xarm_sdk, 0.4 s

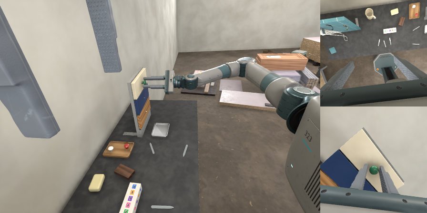R 710 -530 312, 100 -1 -1, 0 -72 69, 37. L 560 200 625, 0 0 -100, 0 -100 0, 128. Base. Camera 449 355 691, 18 -84 -51, -98 -16 -8
right.set_servo_cartesian([709.6, -530.3, 311.6, 90.5, -46.4, 89.2])
right.set_gripper_position(243)
left.set_servo_cartesian([560.3, 200.2, 624.9, 180.0, 0.0, 0.1])
left.set_gripper_position(850)
base.move(0.0, 0.0, 0.0)

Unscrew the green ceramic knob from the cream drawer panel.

right.set_servo_cartesian([709.8, -531.9, 310.6, 268.9, -74.7, -89.0])
left.set_servo_cartesian([560.7, 199.5, 624.7, 180.0, 0.0, 0.1])
